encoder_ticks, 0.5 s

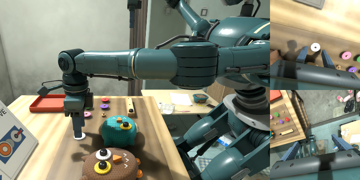R joints 144 43 -123 87 -54 100 -144, 444 -269 333, 0 0 -100, 0 -100 0, 110. L joints 90 29 -99 60 -85 83 -144, 595 228 43, -1 -1 -100, 9 -100 0, 47. Torso joints 274. Base. Camera 451 696 364, -4 -93 -37, -100 2 5
3689,2540,652,3041,1438,3190,412,110,3075,2383,927,2735,1080,2993,409,47,274,0,0,2048

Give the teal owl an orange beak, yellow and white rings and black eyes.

3689,2540,652,3042,1438,3190,412,110,3050,2375,923,2721,1070,2969,404,47,274,0,0,2048
